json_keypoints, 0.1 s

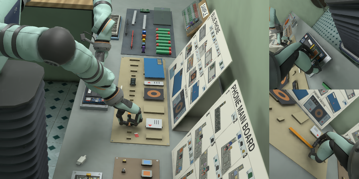R 514 -179 5, 0 1 -100, 100 -2 0, 0, tips 15 30 90, 16 46 91, 5 37 53. L 380 77 19, -1 13 -99, -1 99 13, 13, tips 14 -21 91, 15 -56 90, 5 -36 62. Base. Camera 530 -1356 853, -1 86 -52, 100 4 5
{"right": {"points": [514.1, -180.5, 125.4, 504.3, -179.1, 5.4, 524.3, -179.4, 5.4], "thumb": [14.8, 30.0, 90.1], "index": [15.8, 46.5, 91.5], "middle": [5.3, 37.4, 53.4]}, "left": {"points": [381.5, 62.0, 138.0, 380.2, 93.2, 21.0, 380.5, 60.9, 17.0], "thumb": [14.0, -20.8, 90.8], "index": [14.7, -55.5, 90.0], "middle": [5.3, -36.4, 62.3]}, "base": [0.0, 0.0, 0.000]}

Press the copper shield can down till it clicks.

{"right": {"points": [514.9, -180.1, 125.3, 504.7, -178.8, 5.3, 525.2, -179.1, 5.3], "thumb": [15.7, 35.4, 87.2], "index": [16.8, 40.6, 88.3], "middle": [5.3, 37.5, 53.4]}, "left": {"points": [382.1, 62.6, 131.8, 380.7, 96.6, 15.3, 380.9, 61.5, 10.5], "thumb": [14.0, -20.7, 90.8], "index": [12.6, -61.5, 94.9], "middle": [5.2, -36.9, 62.3]}}
